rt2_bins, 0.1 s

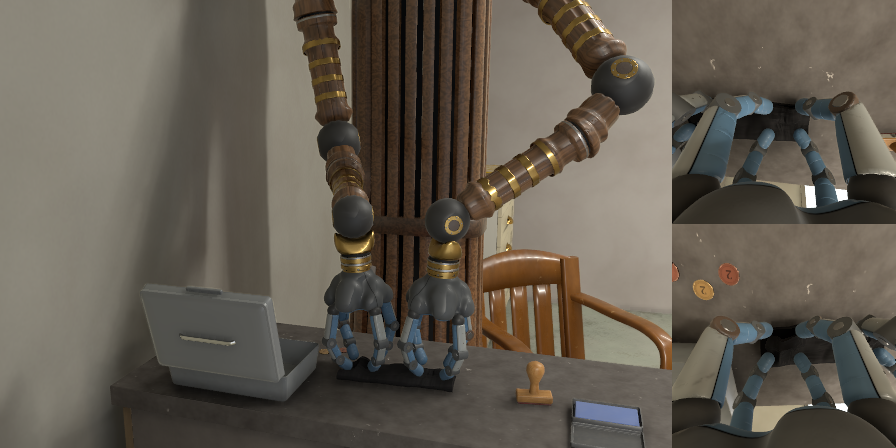R 518 42 32, 0 7 -100, 66 75 5, 53, tips 0 -36 179, 36 0 178, 0 36 179, -35 0 179. L 508 181 33, 1 -7 -100, -76 65 -5, 51, tips 0 36 179, 35 0 178, 0 -35 179, -35 0 178. Camera 1720 426 577, -92 -33 -21, -34 94 -1

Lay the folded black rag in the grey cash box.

0 129 128 130 128 128 128 189 128 128 128 127 128 128 128 128 128 128 128 128 128 128 130 129 128 128 188 128 128 128 128 128 128 128 128 128 128 128 128
